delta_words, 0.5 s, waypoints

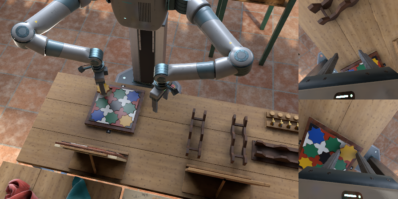R -272 1354 928, -1 100 0, -17 0 99, 69. L 46 1296 783, 0 100 0, -58 0 -82, 85. Base. Camera 1429, -1 85 53, 100 1 0

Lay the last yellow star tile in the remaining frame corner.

R right 14 down 11 away 1 ccw 1 close 10 L right 18 up 5 near 11 tipaway 0 B500500500
